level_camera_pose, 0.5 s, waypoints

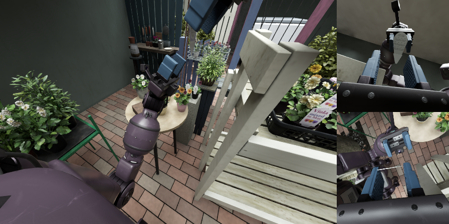R 65 14 290, -46 86 21, 66 17 73, 39. L 18 106 331, 44 -89 -10, -51 -15 -85, 45. Camera 1240, 0 67 74, 100 0 0
R516504323454586521566517573039 L505527333544411490449485415045

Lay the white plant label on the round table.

R516504323454586521566517573035 L507521330534410473434498425042
